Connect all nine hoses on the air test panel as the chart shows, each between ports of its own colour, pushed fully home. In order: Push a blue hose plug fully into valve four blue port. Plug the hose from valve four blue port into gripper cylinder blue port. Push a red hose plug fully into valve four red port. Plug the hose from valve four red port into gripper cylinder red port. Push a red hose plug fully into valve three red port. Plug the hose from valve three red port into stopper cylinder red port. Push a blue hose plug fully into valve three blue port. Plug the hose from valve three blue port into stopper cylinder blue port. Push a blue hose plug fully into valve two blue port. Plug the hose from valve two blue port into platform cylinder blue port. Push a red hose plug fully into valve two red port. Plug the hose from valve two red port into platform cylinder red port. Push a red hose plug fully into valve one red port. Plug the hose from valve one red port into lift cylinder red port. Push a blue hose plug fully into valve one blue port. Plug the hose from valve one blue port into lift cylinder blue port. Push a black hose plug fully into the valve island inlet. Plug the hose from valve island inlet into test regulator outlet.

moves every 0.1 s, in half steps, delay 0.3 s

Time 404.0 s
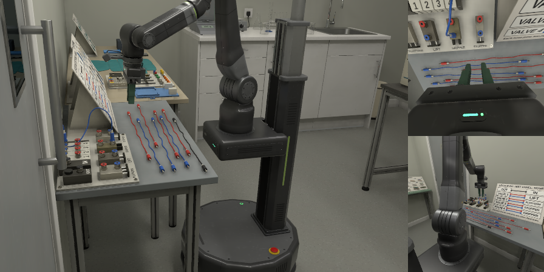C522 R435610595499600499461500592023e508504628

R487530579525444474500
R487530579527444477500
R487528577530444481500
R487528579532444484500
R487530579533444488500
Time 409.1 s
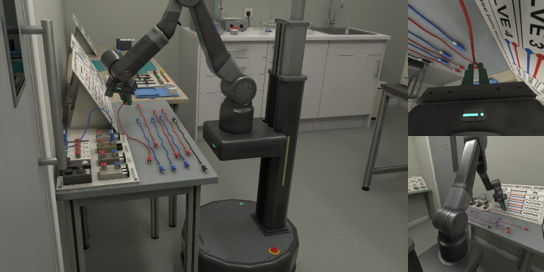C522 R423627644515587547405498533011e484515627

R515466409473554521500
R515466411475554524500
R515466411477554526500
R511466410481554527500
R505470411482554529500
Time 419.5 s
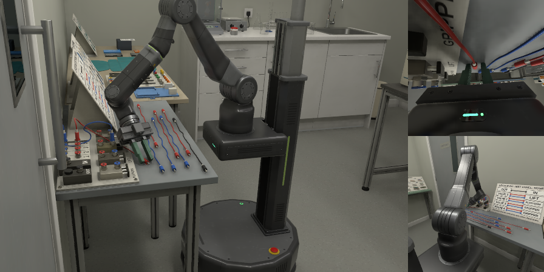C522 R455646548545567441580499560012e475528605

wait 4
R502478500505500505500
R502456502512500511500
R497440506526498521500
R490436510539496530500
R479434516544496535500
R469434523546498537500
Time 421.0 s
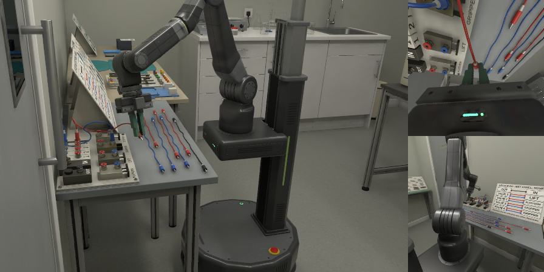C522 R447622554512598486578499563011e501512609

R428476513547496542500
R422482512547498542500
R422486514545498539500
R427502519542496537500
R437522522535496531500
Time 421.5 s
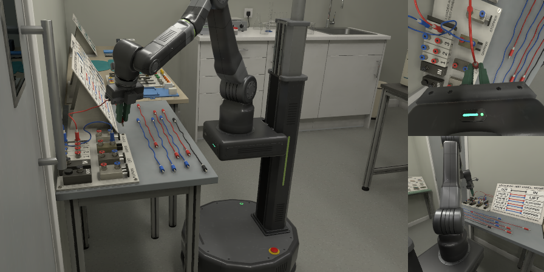C522 R429614558477593528576500564011e502517599

R454540526523498521500
R470550527512500512500
R483550523
R489546516504498503500
R494536511
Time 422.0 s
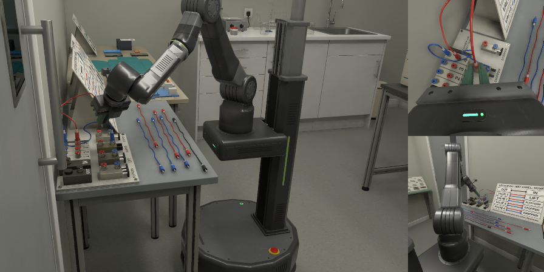C522 R415621563457575550575500566011e494526589

R499526506
R502514502
hold
hold
R502500502
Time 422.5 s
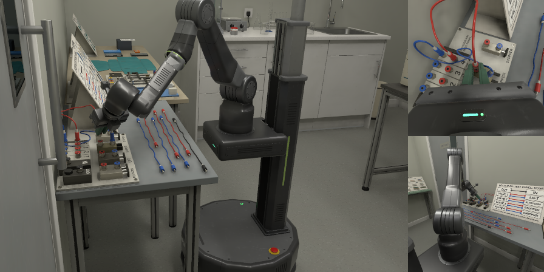C522 R413629565455574551575500566011e491530587

hold
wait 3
R500504502
R498508502
R500510502
R502510502
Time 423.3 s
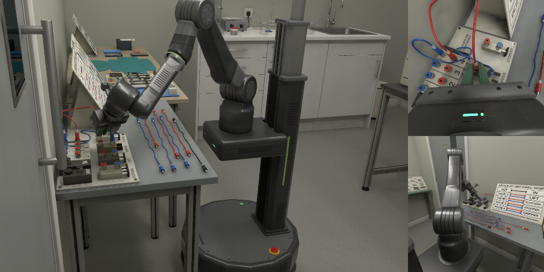C522 R413630565456574551575500566011e491530586

R502512502
R500512502
R500510502
hold
hold
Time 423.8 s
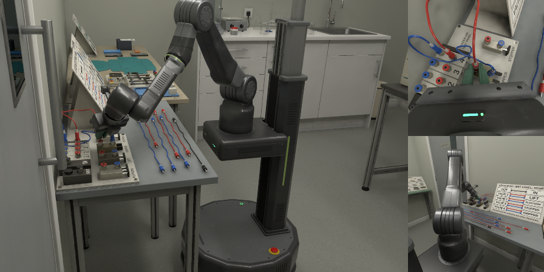C522 R413632565455574551575500566011e490532585

R502514502
R502522502
R502530502
R502534502
hold
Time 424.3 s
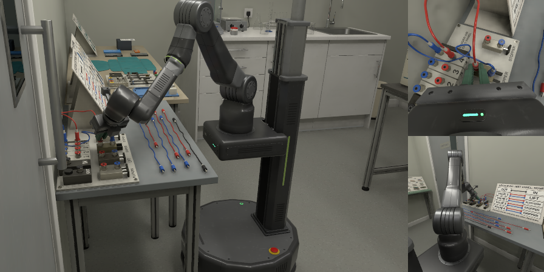C522 R413634565455573551575500566011e490533584

R502524502
R502512502
R502500502
R502498502
hold
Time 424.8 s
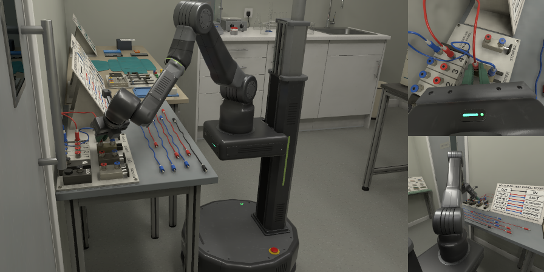C522 R413635565454572551575500566011e489533584

hold
hold
R502498502500500500512
hold
hold
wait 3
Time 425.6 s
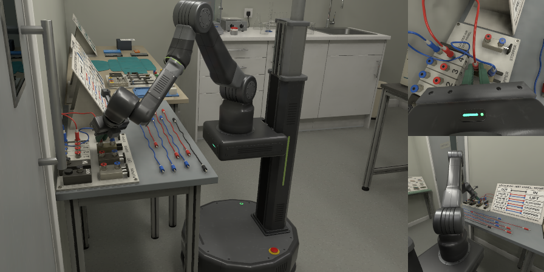C522 R413635565455574551575500566015e489533584

R502498500
R512484492
R523464478
R535444468498500500500
R542432461498498500500
R546422472493484493500
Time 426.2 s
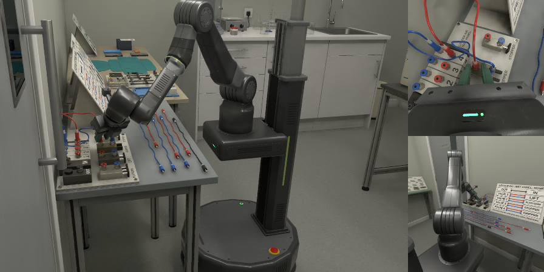C522 R415631563455574551575500566023e492531584

R548418493487466485500
R542430524482454478500
R536450548481448472500
R525474570483446470500
R518488587488446469500
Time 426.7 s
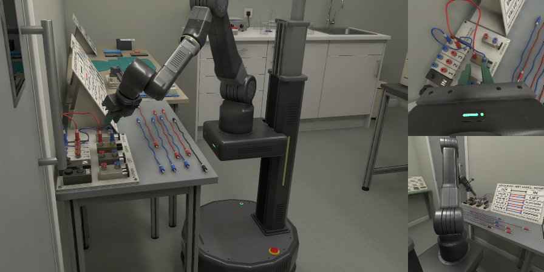C522 R427612559454582534559500581023e505516598

R514498596492446468500
R512500598494446466500
R512500598496446467500
R512500598501446465500
R510506598504446466500
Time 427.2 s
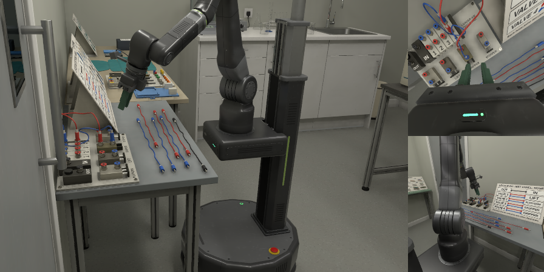C522 R432609581470595504512499599023e513504623

R506514597508446467500
R501520598512446468500
R500524598514444468500
R498526597518444469500
R495526599522446472500
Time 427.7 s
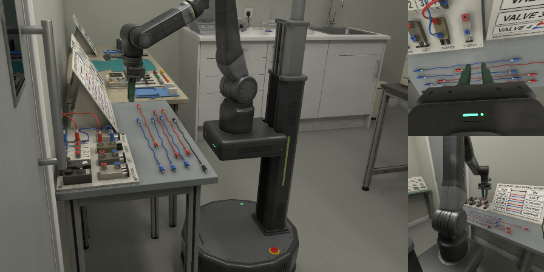C522 R434611604497600499468500595023e511503631

R495526599525446474500
R495526599527444477500
R495524601528444479500
R495524601532444484500
R495524599533444486500
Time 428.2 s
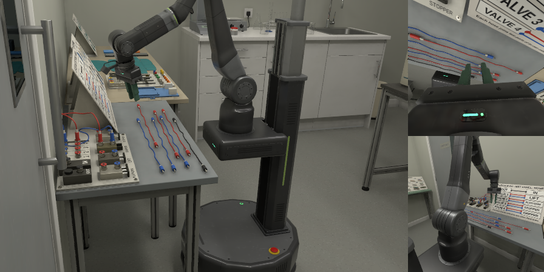C522 R433619632519596522423500564023e495508631

R493524599535444488500
R491524600536446493500
R491524600535444497500
R491522598535444501500
R492522596536444503500
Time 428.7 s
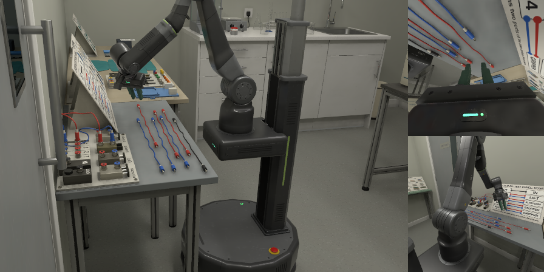C522 R431626659511582556402500519023e488511632

R491520580530452504500
R493516558522462504500
R496510534513476505500
R499504514507488503500
hold
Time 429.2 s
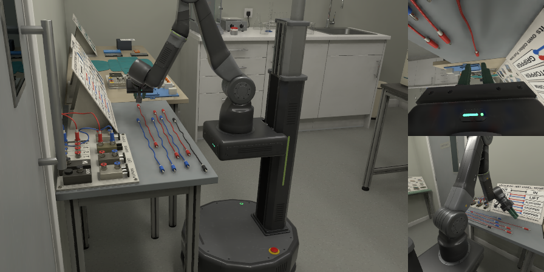C522 R429631681482564574403500476023e482513640

hold
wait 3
R500500498
hold
hold
R497512518
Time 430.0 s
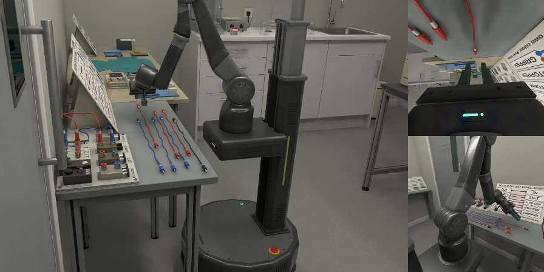C522 R429632683477562575404500471023e481514641

R491528537
R487540548500502500500
R487540548
R490538539
R495534526
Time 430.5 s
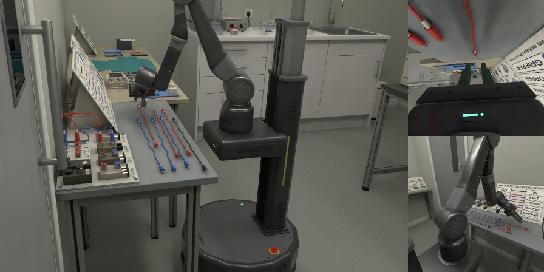C522 R427637689478562575404500472023e475517646

R497528516
R498522510
R501512504
hold
hold
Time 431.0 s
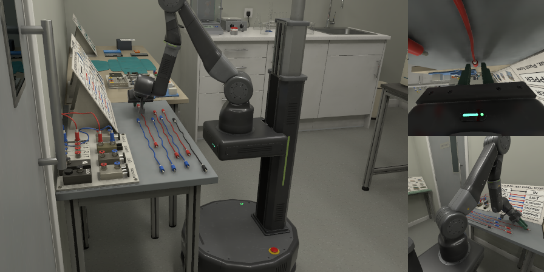C522 R425646696478562576404500472023e467524652

R502500500500502500477
hold
hold
hold
hold
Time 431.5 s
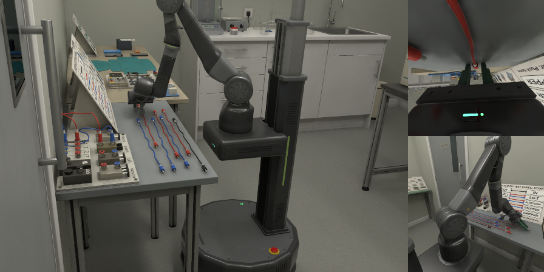C522 R425646696478561576404500473023e466524652

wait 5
R502474500496504499500
R503448496492512498500
R509438473484526499500
R515444446478538498500
R520454416472544497500
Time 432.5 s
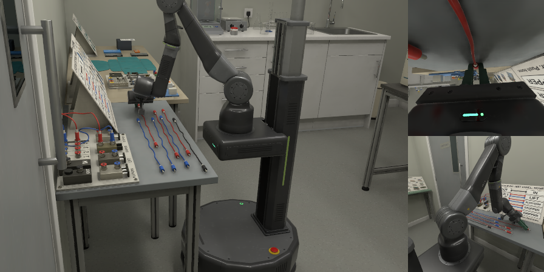C522 R425643696480563575403500475011e471520650

R522466396470548498500
R524470385469550500500
R527470383469550504500
R527468383468552506500
R524468385468552508500
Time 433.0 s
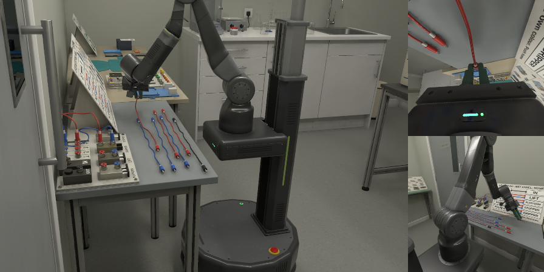C522 R429631678506579561401498511011e484513638

R524468385469550512500
R524468385473550515500
R524468386474552517500
R522468386476552520500
R522468388477550522500
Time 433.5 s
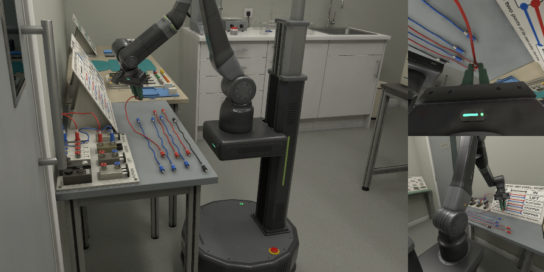C522 R435622647519593531416499554011e495508634

R522468388479550524500
R517470389481550527500
R509472388485550528500
R493480391486552528500
R474486391488552530500
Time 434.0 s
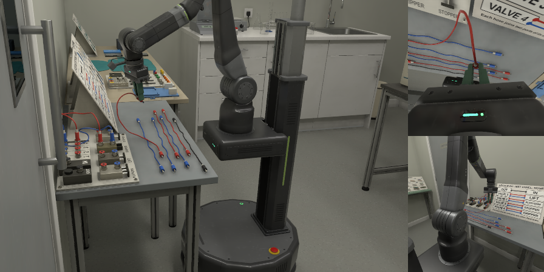C522 R440614617507600506449499586011e511503634

R457492396492550531500
R446496398496550532500
R442498401498548532500
R444498402500548533500
R445496404504548531500
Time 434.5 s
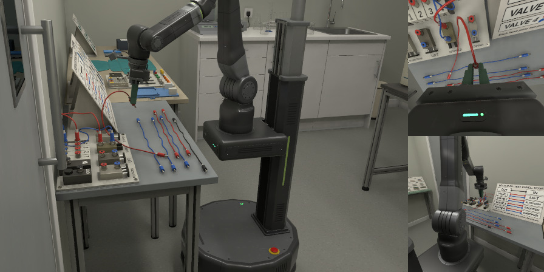C522 R434610589481598499492499600011e512504626

R445496404506546530500
R444498408508546530500
R443502414511544529500
R443516438510536522500
R443534469507526516500
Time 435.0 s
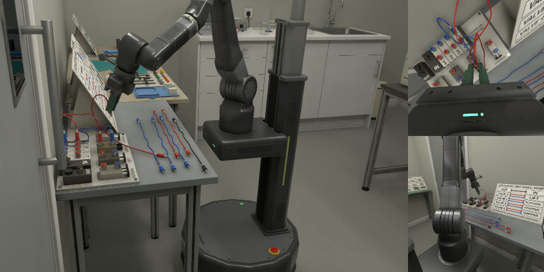C522 R419609563458589517536499593011e502514604

R444542495506518511500
R450544507505512507500
R459542510503508505500
R466540508501506504500
R480534506
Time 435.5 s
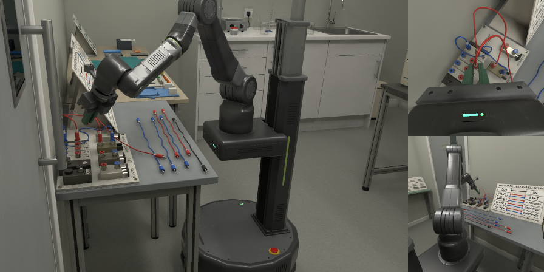C522 R404617552452580536560499580011e490530587

R493528503
R502516502
R502506502
R502500502
hold
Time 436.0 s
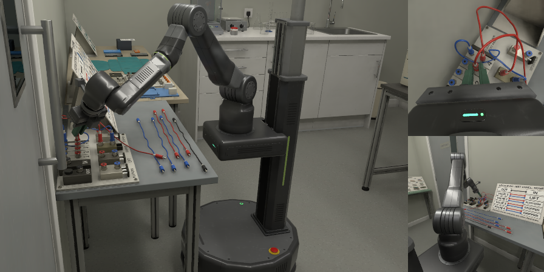C522 R398626553452579539562500578011e485536584

hold
hold
hold
hold
hold
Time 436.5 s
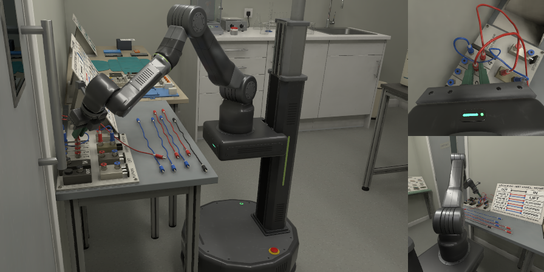C522 R398627553452579539562500578011e485536584

hold
hold
R501498504
hold
hold
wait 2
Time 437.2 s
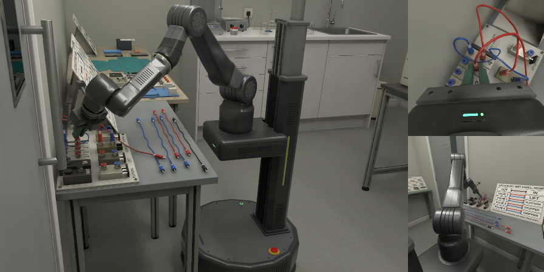C522 R398627553452579539562500578011e485536584

R500502502
R500506502
R500510502
R502510502
R502510502
R502512502
hold
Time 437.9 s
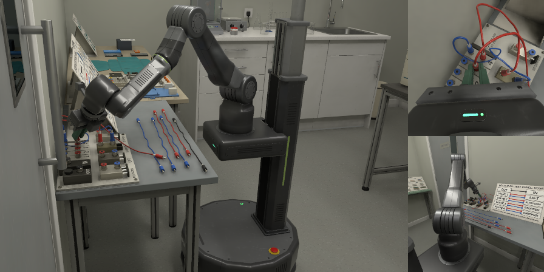C522 R397629553452579539562500578011e484537584

R501508504
hold
hold
R501512504
R502522502
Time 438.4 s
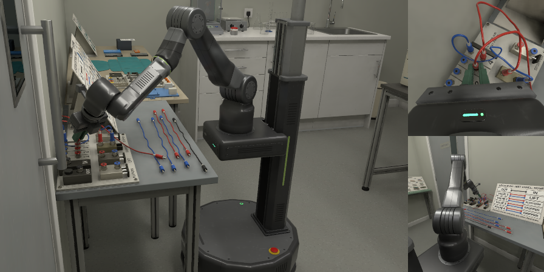C522 R397630553451578539562500578011e484537583

R502530502
R501534504
R501526504
R501524504
R501512504
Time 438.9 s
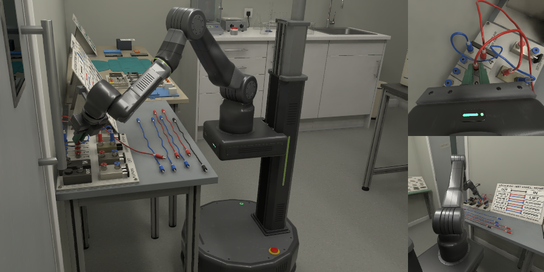C522 R397632553450578539562500578012e483539582

R501502504
R501498504
hold
hold
R502498502500500500512
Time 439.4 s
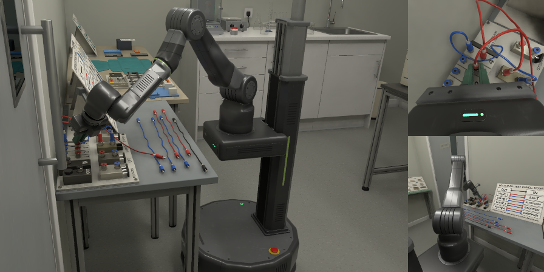C522 R397632553451578539562500578011e484538583

hold
hold
hold
R504496503
R511482494
R523464484
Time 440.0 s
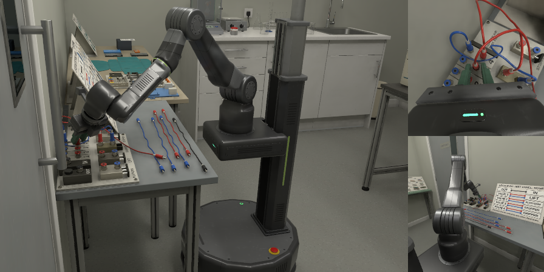C522 R397632553452579539562500578023e484538583

R535444476
R542434473498500498500
R549430481490500488500
R554430494481498474500
R561444514471496462500
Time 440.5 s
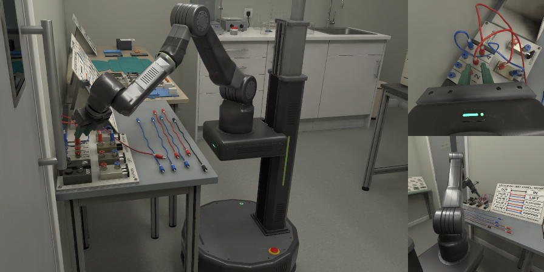C522 R404622548452579538562500578023e489533584

R564464527466494455500
R570484536466494453500
R574498541467494451500
R577504543467494449500
R577506545467494449500
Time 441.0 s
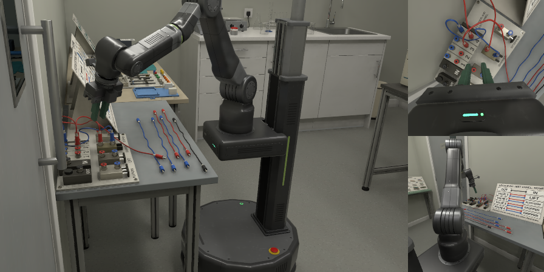C522 R420610551480597515559500581023e497519599

R575510545467494449500
R572518540467494449500
R561534532467494449500
R550550524469494447500
R541564518471494448500
